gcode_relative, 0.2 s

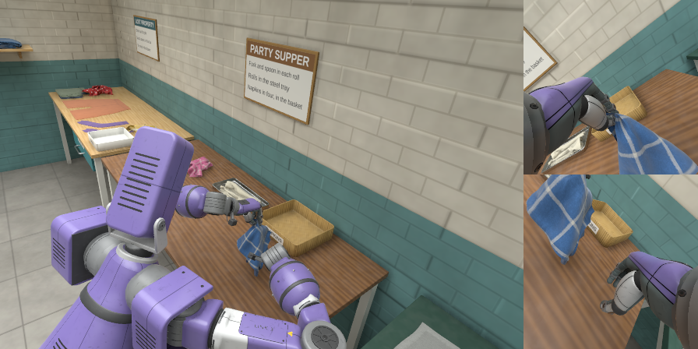R 488 -212 102, 0 0 -100, 99 12 0, 38, tips 15 21 124, 21 73 125, 4 74 125, -12 74 121. L 572 -31 216, 38 -10 -92, -89 23 -40, 0, tips 14 -41 124, 23 -53 126, 4 -52 126, -13 -47 121. Base. Camera -230 -598 937, 72 51 -46, 60 -79 7

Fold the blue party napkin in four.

T2 G91 G1 X14.5 Y3.6 Z33.2 A-0.9 B-3.7 C-1.5 S0.0
